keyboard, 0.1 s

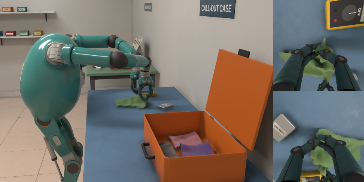R 51 558 1807, 0 100 -1, -99 0 -14, 0, tips 0 -7 146, 12 6 146, -12 5 147. L 0 558 1969, 0 100 0, 100 0 7, 0, tips 0 8 145, 12 -5 146, -12 -5 147. Base. Camera 1419, 0 27 96, 100 1 0

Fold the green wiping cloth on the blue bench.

R> a2 r2 s2 L> r2 w2 e1
